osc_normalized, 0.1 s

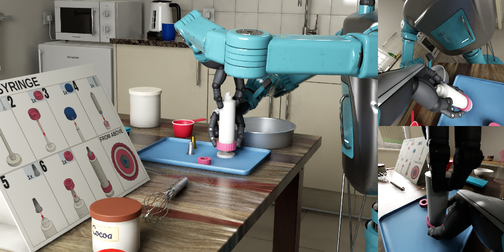R 469 37 39, -9 60 -79, 99 16 1, 30, tips 17 15 125, 15 74 125, 6 45 63. L 467 42 148, 0 0 -100, 73 68 0, 33, tips 18 -23 124, 22 -72 125, 3 -71 125. Base. Camera 332 1497 429, 16 -96 -23, -99 -16 1

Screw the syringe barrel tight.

[0.000, 0.000, 0.000, 0.000, 0.000, 0.000, 0.69, -0.003, -0.010, 0.003, -0.002, 0.009, 0.004, 0.000, 0.000, 0.000, 0.000, 0.000, 0.000, 0.000, 0.000, 0.000, 0.58, 0.016, 0.044, 0.009, 0.003, -0.032, 0.006, -0.003, -0.013, 0.003, 0.000, 0.000, 0.000]
